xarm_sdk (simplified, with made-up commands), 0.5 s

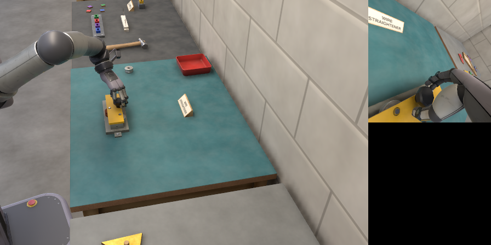R 458 -169 67, 0 1 -100, 23 -97 -1, 47, tips 12 10 104, 20 69 106, 5 69 105, -8 34 55. Base. Camera 137 -1276 830, 37 70 -60, 89 -46 1
arm.set_servo_cartesian([458.3, -168.6, 67.4, -179.7, 0.1, 13.3])
arm.set_gripper_position(492)
arm.move_thumb(12.0, 9.8, 104.4)
arm.move_index(19.7, 68.8, 105.7)
arm.move_middle(4.7, 69.2, 104.9)
arm.move_ring(-8.1, 34.1, 54.7)
base.move(0.0, 0.0, 0.0)

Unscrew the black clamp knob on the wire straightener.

arm.set_servo_cartesian([457.3, -168.3, 67.2, -180.0, 0.2, -59.8])
arm.set_gripper_position(493)
arm.move_thumb(11.7, 9.3, 104.4)
arm.move_index(19.6, 69.0, 105.8)
arm.move_middle(4.7, 69.4, 105.3)
arm.move_ring(-8.2, 34.2, 54.9)
base.move(-0.1, 0.0, 0.0)
